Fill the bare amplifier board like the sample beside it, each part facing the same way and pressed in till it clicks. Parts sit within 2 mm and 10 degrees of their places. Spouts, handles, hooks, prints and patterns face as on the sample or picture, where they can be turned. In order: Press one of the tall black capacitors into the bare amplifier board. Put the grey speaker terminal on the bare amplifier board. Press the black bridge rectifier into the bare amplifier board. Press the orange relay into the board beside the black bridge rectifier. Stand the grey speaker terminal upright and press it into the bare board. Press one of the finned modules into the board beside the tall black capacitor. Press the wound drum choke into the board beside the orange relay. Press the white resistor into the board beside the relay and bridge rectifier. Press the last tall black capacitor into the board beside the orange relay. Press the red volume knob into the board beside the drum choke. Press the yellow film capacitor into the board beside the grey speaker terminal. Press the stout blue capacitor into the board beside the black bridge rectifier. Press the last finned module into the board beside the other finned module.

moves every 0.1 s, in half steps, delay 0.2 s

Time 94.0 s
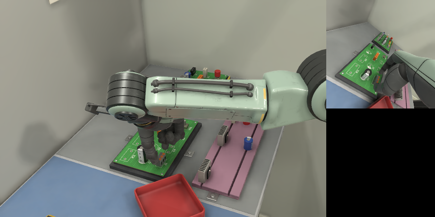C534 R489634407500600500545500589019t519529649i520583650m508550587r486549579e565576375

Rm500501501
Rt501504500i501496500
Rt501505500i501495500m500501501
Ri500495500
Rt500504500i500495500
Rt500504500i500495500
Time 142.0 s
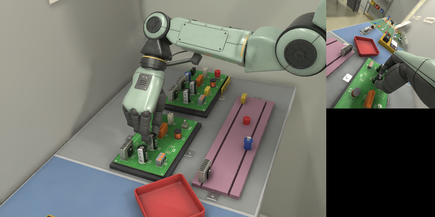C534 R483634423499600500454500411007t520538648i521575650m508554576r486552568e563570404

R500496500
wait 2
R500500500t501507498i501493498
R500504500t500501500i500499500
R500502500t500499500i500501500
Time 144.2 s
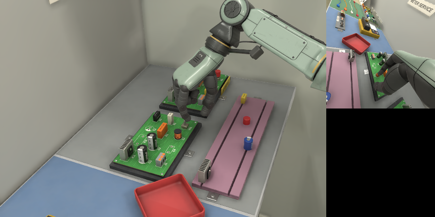C534 R515626434499600500405499468015t519532649i520581650m508552588r486549579e595583387

R603502534501570498500
R591502531501562498500
R573504525502552497500
R550510518500536496500
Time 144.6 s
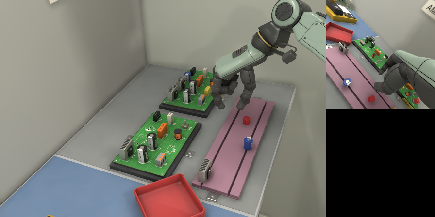C534 R538626442499600500402499521015t519532649i520581650m508552589r486549580e610585369

R527516509501520498500
R511516504501510498500
R503510502
hold
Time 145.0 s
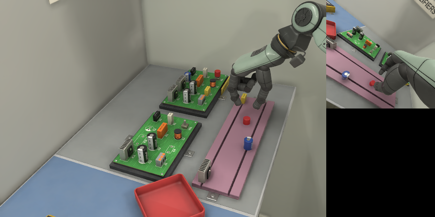C534 R548628445499600500410500543015t519532649i520581650m508552589r486549580e613584360

hold
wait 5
R500504500
R500510500
R500524500
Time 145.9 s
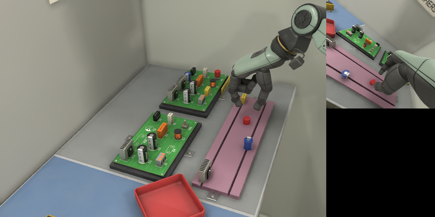C534 R548629445500600500410500544015t519532649i520581650m508552589r486549580e614584360

R502536501
R502540501
R500540500
R500528500
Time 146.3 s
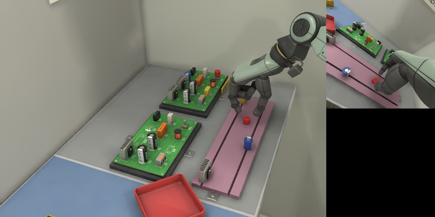C534 R548635445500600500410500544015t519532649i520581650m508552589r486549580e614584359

R500514500
hold
hold
hold
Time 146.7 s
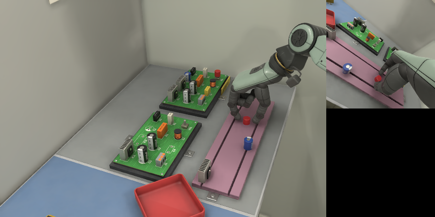C534 R548641446500600500410500544015t519532649i520581650m508552589r486549580e614584359

Rt500503500i500496500
Rt500505500i500495500
Ri500495500
Rt500504500i501495500
Rt500504500i501495500
Rt500504500i501495500
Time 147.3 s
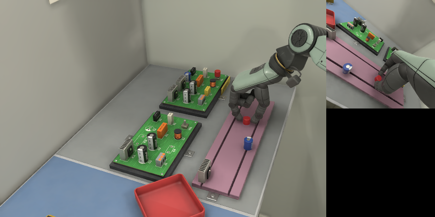C534 R548641446500600500410500544009t519536649i521576650m508552589r486549580e614584359

Rt500501499i500498499
Rt501505498i501494498m500500498r500500498
Rt501510497i501489496m500499496r500500496
Rt502512497i502488497
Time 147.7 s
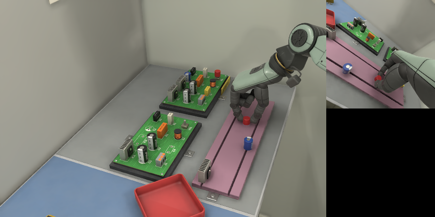C534 R548640446500600500410500544006t519538649i521573651m508552589r486549580e614584359

R500496500m500500496r500500496
R500492500t502512497i502489497m500500496r500500497
R493480500m500500496r500500497
R480464498m500500496r500501497
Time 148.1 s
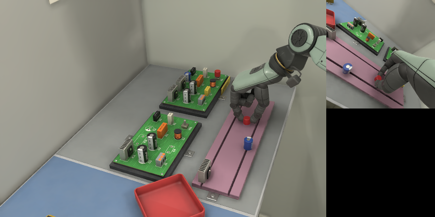C534 R548640446500600500410500544004t519539648i522572650m508551585r486549576e614584359

R462460498
R437466497m500500496r500501497
R417478495
R401492494m500501497r500501497
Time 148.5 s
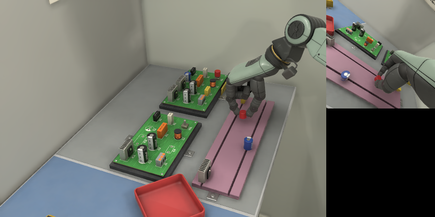C534 R543634445500600500410500544004t519539648i522572650m508552581r486550572e614584361

R394498495
R396500494
R410500495m500502499r500501499
R429500495
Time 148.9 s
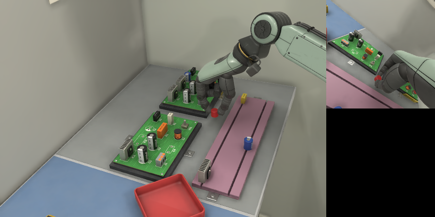C534 R522631443501600500410501544004t519539648i522572650m508553577r486551569e609585372

R454500496
R475498499
R490498501
hold
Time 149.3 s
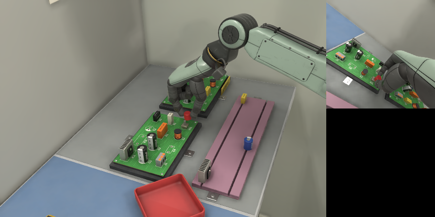C534 R506631442501600500410501544005t519539648i522572650m508554576r486552568e601585379

hold
hold
hold
hold
hold
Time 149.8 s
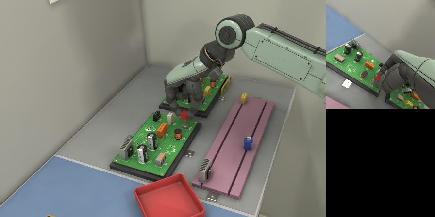C534 R505631442500600500410500544005t519539648i522572650m508554576r486552568e600585379

hold
R500502500
R499504502
R501508503
R501510503
R500512500
R500512500
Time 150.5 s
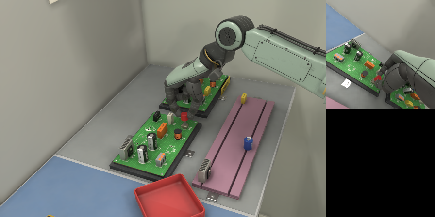C534 R505632443500600500410500544005t519539648i522572650m508554576r486552568e600585379

R500512500
R500510500
hold
hold
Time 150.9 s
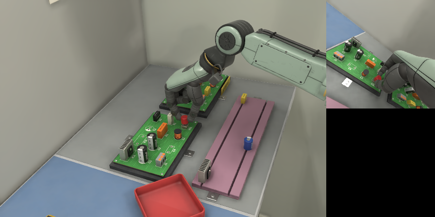C534 R505635443500600500410500544005t519539648i522572650m508554576r486552568e600585379

Rt502509498i501492497
Rt500503499i500497499
Rt500499500i500501500
hold
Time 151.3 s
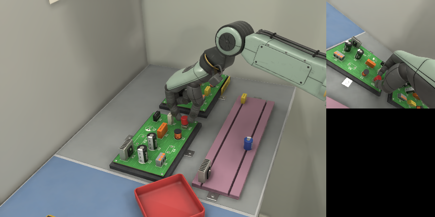C534 R505635443500600500410500544006t520538648i522572650m508554576r486552568e600585379

Rt500499500i500501500
Ri500501500
Rt500497500i499503500
hold
Ri500502500
Ri500502500m500498504r500498505
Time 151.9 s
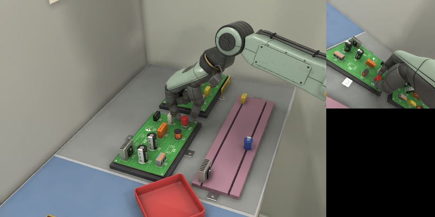C534 R505635443500600500410500544009t519536648i522574650m508554576r486552568e600585379

Rt500501500m500499504r500497508
R500496500m500500507r500497508
R500492500m500500504r500499506
R500486500m500497506r500500504
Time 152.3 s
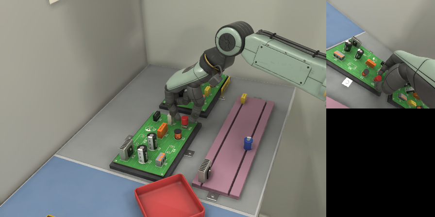C534 R505635443500600500410500544012t519534648i521577650m508553579r486549572e600585379

R500482500i499500500m499498505r500500503
R500484500m499500506
R500490500
R500496500m500501502
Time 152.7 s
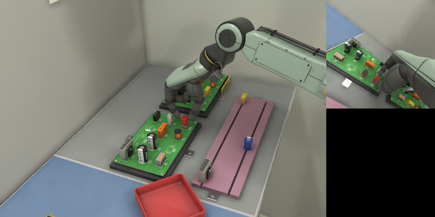C534 R505632443500600500410500544010t519535648i521577650m508551586r486548579e600585379

hold
hold
Rt500503500i500496500
Rt500504500i501494500
Rt500504500i501494500
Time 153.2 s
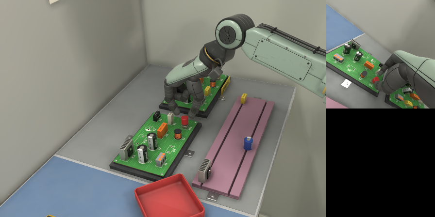C534 R505631443500600500410500544011t519535648i520578650m508552589r486548579e600585379

Rt500504500i501494500
Rt500503500i501494500
Rt500503500i500494500
Rt500504500i501494500
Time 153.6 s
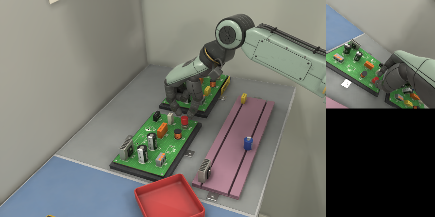C534 R505631443500600500410500544003t519539648i521571650m508552589r486548579e600585379

Rt500504500i501494499
Rt500504500
Rt500504500i500498500
R500502500t500504500
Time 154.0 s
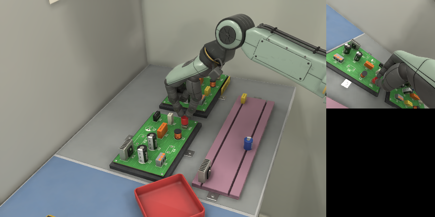C534 R505631443500600500410500544000t520544648i522564651m508552589r486548579e600585379

R499508497t500505500
R499514497t500502499i500498499
R501518498t500507497i501491497m500500499r500500499
R504528498t502514495i503485495m500500496r500500496
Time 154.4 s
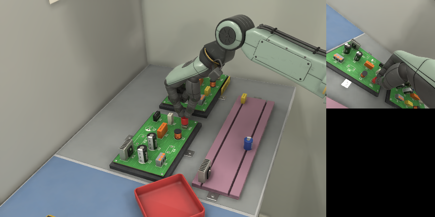C534 R505632442500600500410500544000t519547649i522563651m508552589r486548579e600585379

R505534496t502519494i503481493
R505540496m500500496r500500496
Rt502518494i503482493m500500496r500500497
R501532498m500500496r500500497
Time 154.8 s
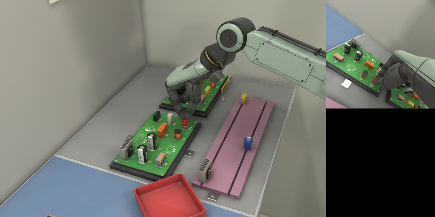C534 R505632442499600501410499544000t519547648i522561650m508552586r486548576e600584379

R500520500m500500496r500501497
R500508500m500500496r500501497
R500496500m500500496r500501497
R500492500m500500497r500501497
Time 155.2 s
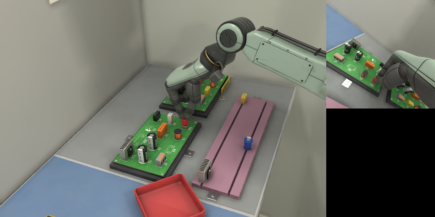C534 R505632442500600500410499544000t519548648i523561650m508552581r486548572e600585379

Rt501507499i500497499m500501498r500501498
R500496500m500501503r500501502
Rt501506499i500498500m500500505r500500504
Rt501503499i500500501m500499507r500499506
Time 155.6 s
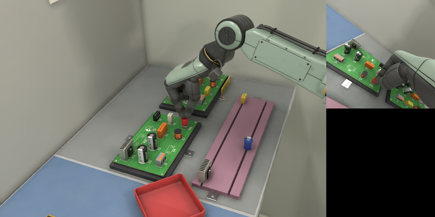C534 R505631442500600500410500544000t519547649i523560650m508553577r486550569e600585379

Rt501507498i501495499m500499506r500499505
Rt503516494i503484494m500500501r500500501
Rt502517494i503483494m500500497r500501497
Rt502511497i502490497
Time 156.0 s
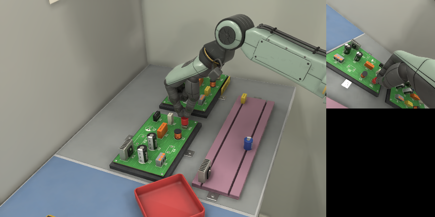C534 R505631442500600500410500544000t519548649i522563651m508552584r486549575e600585379

Rt501503499i500497499m500500496r500501497
Rt501500499i499500500m500501498r500500499
Ri499501500m500500502r500499502
R502498501t501500499i500502500m500500504r500499504
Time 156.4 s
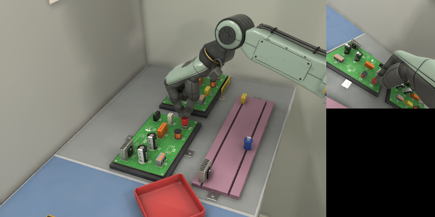C534 R505631442500600500410500544000t519548649i524562650m508552581r486550572e600585379

R502492501500502500500t500493500i499509501m500500506r500499505
R507482504500508500500t501484500i498519502m500500506r500499505
R521470512500522500500t500481500i497522500m500500506r500499505
R540470524500540500500i498518500
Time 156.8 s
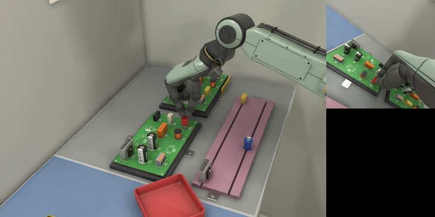C534 R505630443500600500410500544000t518545649i523561650m508552584r486549575e600585379

R557482537500560500500t500493500i498510499
R571492545501572498500i499505499
R580498550501578498500t501500500
R583500552501580498500
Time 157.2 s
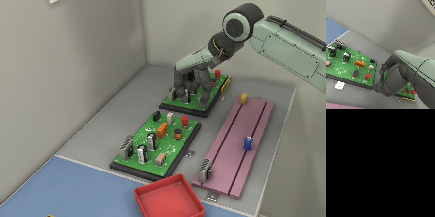C534 R513625448499600500427500569022t519527649i520584651m508552590r486548580e603585377

R585502553501580498500
R584502555501582498500t500501500
R582502554499582497500
R578506549500576496500
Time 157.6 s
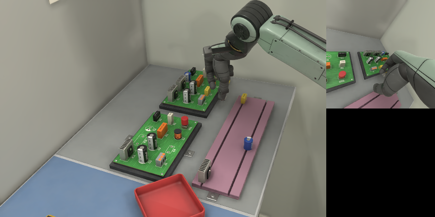C534 R531624459499600500479500598023t519527649i520586650m508552590r486548580e605585375

R564514541502564497500
R545520529502550497500
R525516517499530497500
R512510507499514497500
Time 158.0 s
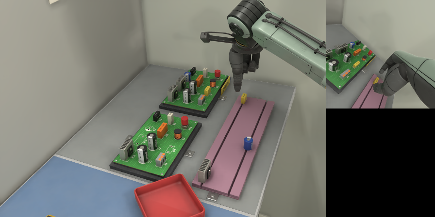C534 R548626470499600500535500594023t519527649i520586650m508552590r486548580e601585380

hold
hold
R500500500
hold
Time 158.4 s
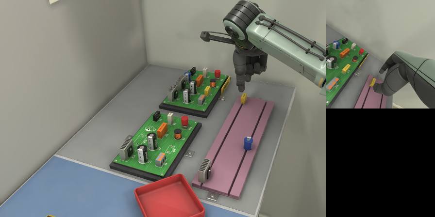C534 R551628473500600500549500587023t519527649i520586650m508552590r486548580e599584382

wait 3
R500504500
R500510500500498500500
R503524499500496500500
R503536499500496500500
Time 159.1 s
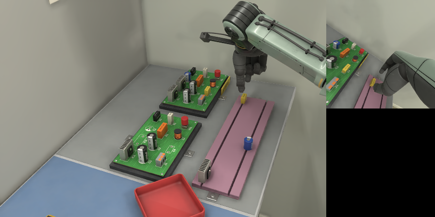C534 R551629473500600500548500588023t519527649i520586650m508552590r486548580e599584382

R500540500
R500538500
R500526500
R500514500
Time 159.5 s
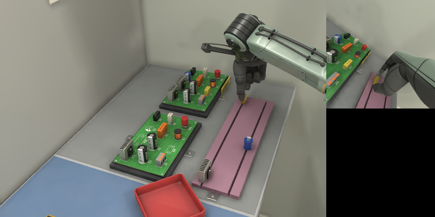C534 R552637473501600500546500589023t519527649i520586650m508552590r486548580e600584381

hold
hold
hold
Rt500503500i500498500
Rt500505500i500496500
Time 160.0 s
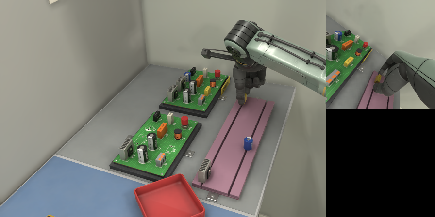C534 R552640473500600500546500589023t519527649i520586650m508552590r486548580e600584381

hold
Rt500504500i500496500
Rt500504500i500496500
Ri501496500
Rt500504500i501496500
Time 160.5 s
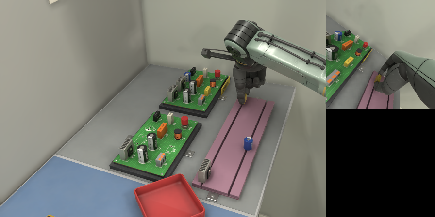C534 R552640473500600500546500589016t520532649i520582650m508552590r486548580e600584381

Rt500503500i501496500
Rt500500499i500499500
Rt500504499i500495499m500500498r500500499
Rt501509497i501490497m500499496r500500496
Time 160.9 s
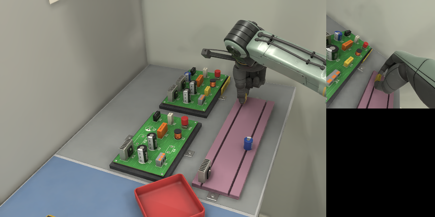C534 R552640473500600500546500589011t520535649i521579650m508552590r486548580e600584381

Rt501512497i501488496
R500496500m500500496r500500496
R498488499t501512497i502488497m500500496r500500497
R492472493m500500496r500500497
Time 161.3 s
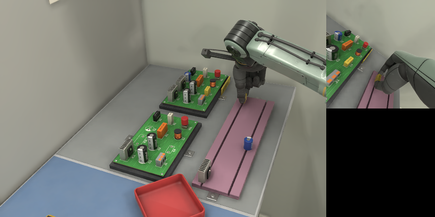C534 R552640473500600500546500589009t520536648i521577650m508552587r486548577e600584381

R483454485m500500496r500501497
R465446470500498500500m500500496r500501497
R442452449
R425468434m500500496r500501497
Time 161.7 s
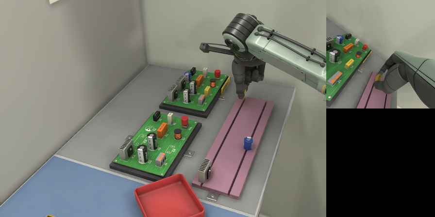C534 R550633471500600500546500589009t520536648i521577650m508552582r486549573e600584381

R414486426
R410498421497498501500
R408502420i501489497m500502499r500501498
R407502417
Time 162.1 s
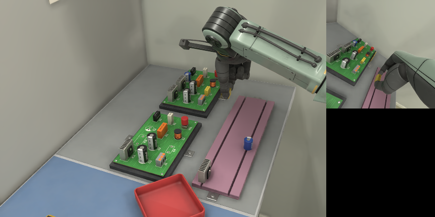C534 R535626457500600501546499589009t520536648i521577650m508552577r486550569e595584381

R407502417499498502500
R408506420
R410512421497498501500
R419522429
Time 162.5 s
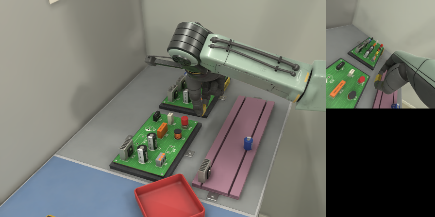C534 R515626439500600501545499589010t520536648i521577650m508554576r486551568e585582381

R434534442
R456534460497498501500
R476522478
R489510491
